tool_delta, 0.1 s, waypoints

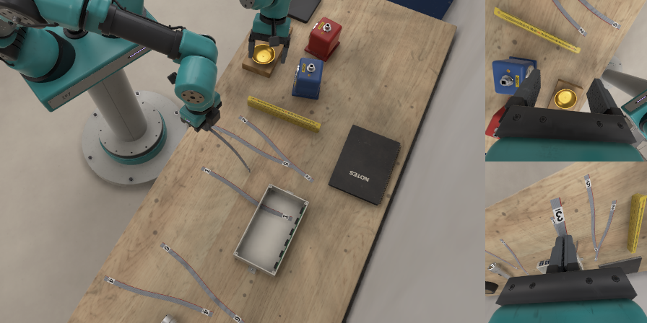R -102 963 513, 0 100 0, 60 0 80, 1. L 68 972 735, -8 92 -37, -98 -1 20, 80. Camera 1144, 0 92 39, 100 0 0

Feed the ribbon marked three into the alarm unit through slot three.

R490470440501500570503 L500500500
